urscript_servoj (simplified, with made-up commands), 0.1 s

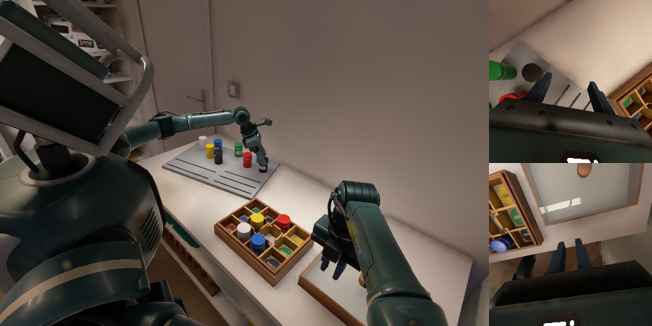R joints 102 48 -101 101 -83 87 -143, 469 -223 1012, 0 0 -100, 26 -97 0, 20. L joints 73 49 -68 72 83 -69 -12, 630 309 979, 39 -25 -89, -53 -85 1, 70. Torso joints 418. Base. Camera 127 -414 1500, 42 74 -53, 88 -48 2
right: servoj([1.7728, 0.8379, -1.7549, 1.7583, -1.4427, 1.5145, -2.5023])
right: rq_move(209)
left: servoj([1.2819, 0.8470, -1.1819, 1.2578, 1.4416, -1.1976, -0.2127])
left: rq_move(93)
set_torso([0.418])
set_base([0.000, 0.000, 0.0000])

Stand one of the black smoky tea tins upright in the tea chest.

left: servoj([1.2715, 0.8490, -1.1711, 1.2054, 1.3834, -1.1338, -0.1079])
